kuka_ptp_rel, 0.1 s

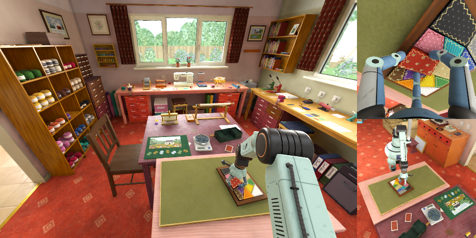R joints 20 51 87 2 38 52, 533 -196 49, 1 -1 -100, 29 -96 1, 56, tips 0 -34 146, 33 19 146, -30 18 146. Torso joints 317. Base. Head -6 30. Camera 59 201 794, 86 -9 -50, -10 -99 0

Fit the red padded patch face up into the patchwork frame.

GRIP(56.3)
SET_thumb({thumb_x 0.0, thumb_y -1.6, thumb_z 0.1})
SET_index({index_x 2.1, index_y 1.0, index_z 0.0})
SET_middle({middle_x -2.0, middle_y 1.0, middle_z 0.0})
